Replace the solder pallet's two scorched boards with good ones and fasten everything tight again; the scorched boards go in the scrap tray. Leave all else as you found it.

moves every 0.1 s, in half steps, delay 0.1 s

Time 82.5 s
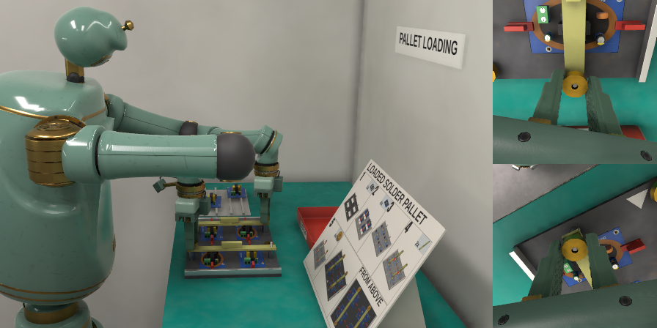C516 R470637558500600500506500600025e495562493 L515636601500600500506500600025e459589647

R498498498500388500500 L500498500500388500500
R498498498500388500500 L500498500500388500500
R498498498500390500500 L500498500500390500500
R498498498500390500500 L500498500500388500500
R498498498500390500500 L500498500500388500500
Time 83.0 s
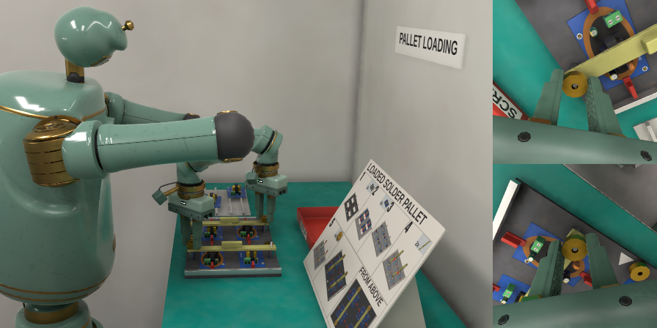C516 R470637558500600500417500555025e494553496 L515636601500600500417500555025e460584649

R498498498500388500500 L498498500500390500500
R498498498500388500500 L498498500500390500500
R498498498498390500500 L498498500500390500500
R500498498498388500500e492468518 L498498500500388500500
R500498498500390500500 L498498498500388500500
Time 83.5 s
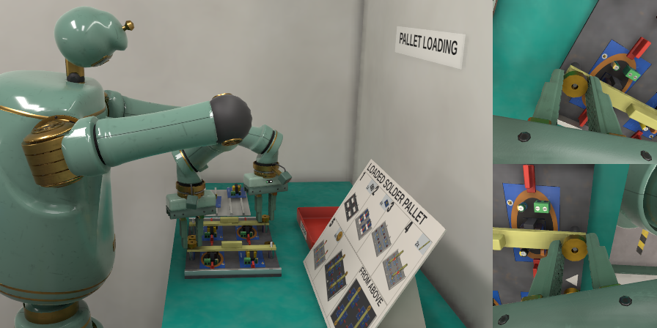C516 R470636558500600500411500455025e493546500 L515636601500600500410500455025e461579650

R500498498500390500500 L498498498500390500500
R500498498500390498500 L498498498500390500500
R500498498500388498500 L498498498500388500500
R500498498498388500500 L498498498500388500500
R500498498498390500500 L498498498500390500500
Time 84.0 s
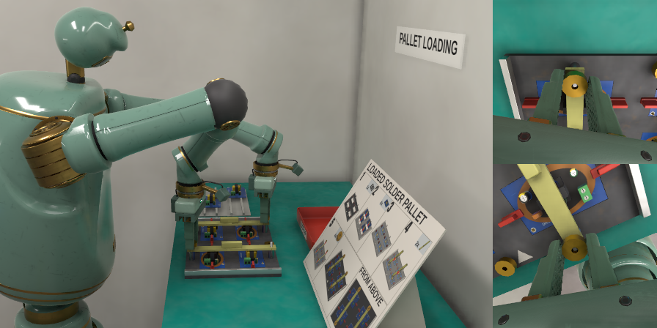C516 R470636558500600500494500400025e491539503 L515636601500600500494500400025e462573650

R500498498500388500500 L498498498500388500500
R500498498500388498500 L498498498500390500500
R500498498500388498500 L498498498500390500500
R498498498498388500500 L498498498500388500500
R498498498498396500500 L498498498500396500500
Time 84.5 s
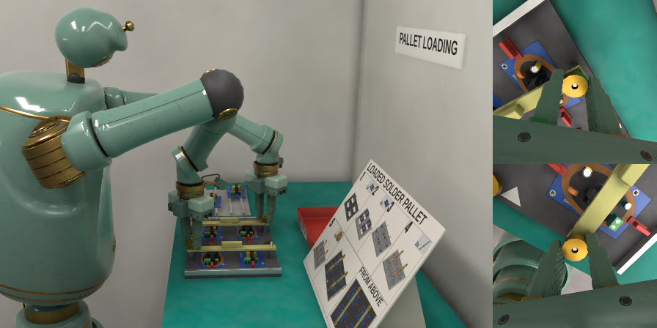C516 R470636558500600501577500437025e489535505 L515636601500600500577500436025e463567650

R498498498498436500500 L498498498500434500500
R498498498500478498500
hold
hold
R498498498498524500515 L498498498500524500514
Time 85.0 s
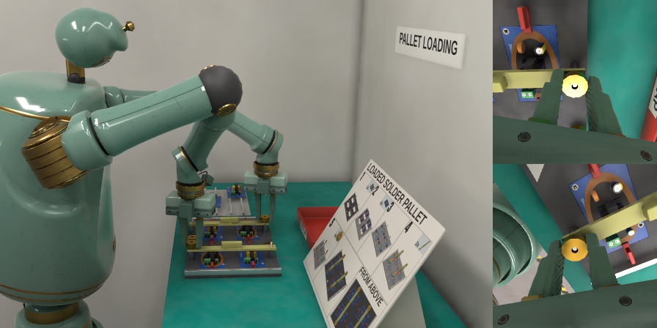C516 R470636558500600501598500481025e488534507 L515636601500600500598500481025e464565650

R498498498500552500509 L498498498500550500509
R500498498500580498500 L498498498500578500500
R500500500500600498500e504506498 L500498500500600498500
R500500502500610500500 L500500502500610500500
R498500500500612500500 L500500502500612500500
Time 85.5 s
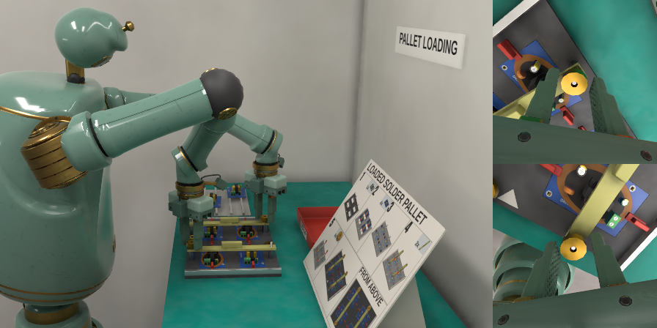C516 R470636558500600500567500426034e489535506 L515636601500600500567500425034e463568650

R500498498500612500500 L500500500500612500500
R500500500502612500500 L500498500500612500500
R498500502502610498500 L498498500502612500500
R498500500500612498500 L498500500502612498500
R498498500500612500500 L500500500500612498500
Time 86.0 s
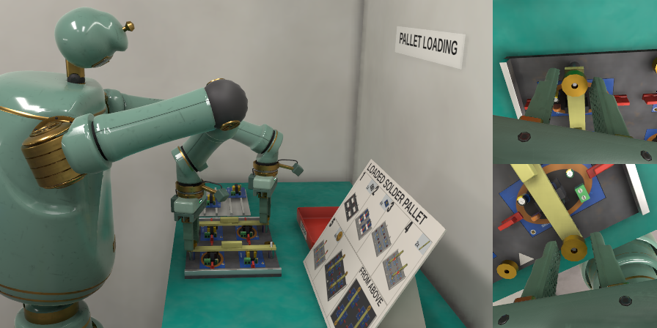C516 R469636558500600500469500405034e491539503 L515636601500600500468500405034e462573651

R500498500502610500500 L500500500500610500500
R500500500502610500500 L500498498500610500500
R498500500500612500500 L498498498502612500500
R498500500500612500500 L498500500502612500500
R500500500500610498500e504518492 L498500500500610500500
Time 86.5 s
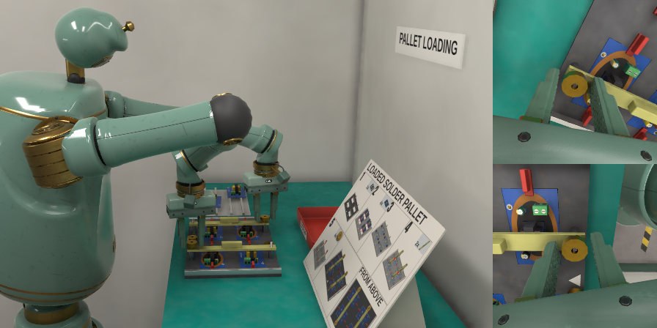C516 R469636558500600500402500480034e493546500 L515636601500600500402500481034e461579650

R500500500500610498500 L500500500500610500500e494526494
R498498500502610500500 L500498500500610498500
R498498500502610500500 L498500500500610498500
R500498500500612500500 L498500500502612500500
R498500500500610500500 L500500500502610500500
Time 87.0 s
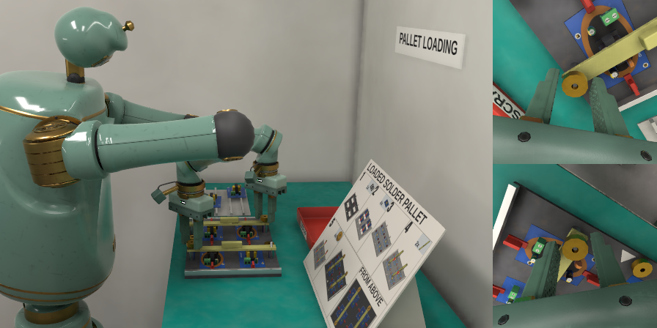C516 R470636558500600500433500574034e494552496 L515636601500600500434500575034e460585649

R498500500500612500500 L500498500500612500500
R500500500500610500500 L498498500500610500500
R500500500500610500500 L498500500500610500500
R498500500500612500500 L500500500500612500500
R498500500500606500500e498528496 L500498500500604500500
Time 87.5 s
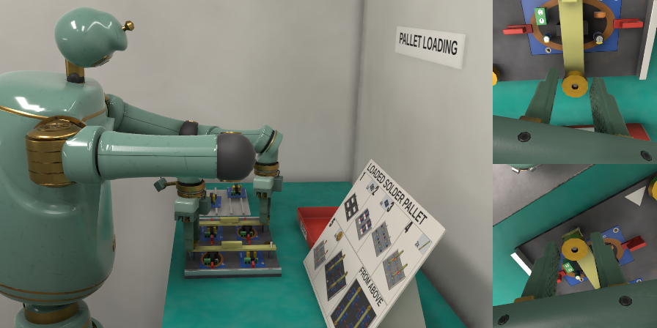C516 R470636558500600500531500595034e495562493 L515636601500600500531500595034e459589647

R500500500500566500500 L498500500500566500500
hold
hold
R498498500500500498500 L500498498
hold
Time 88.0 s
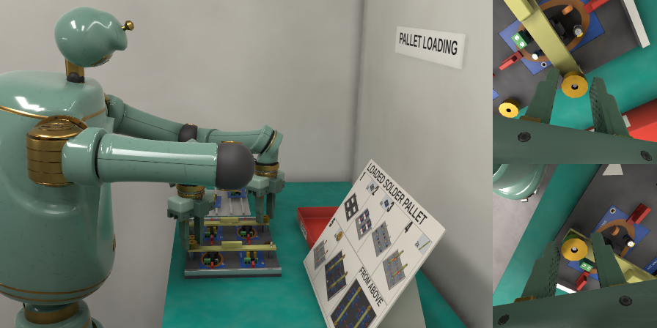C516 R470636558500600500566500576034e495566492 L515636601500600500566500575034e459591646

hold
R500500500500476500466 L498500500500476498466
R500500500500448500500 L498500500500450498500
R498498498500422500500 L498498500500422500500
R500498500498400500500 L498498500500400500500
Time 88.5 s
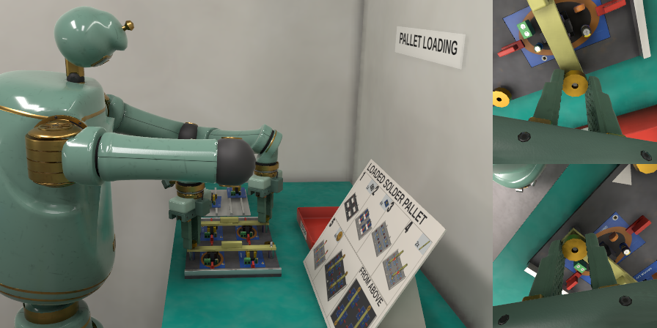C516 R470636558500600500551500586024e495564493 L515636601501600500551500586024e459591647

R500498500498390500500 L498498500500390500500e504488506
R500498500500388500500 L498498500498388500500
R500498498500388500500 L498498498498388500500
R498498498500390500500 L500498500500388500500
R498498498500390500500 L500498500500390500500
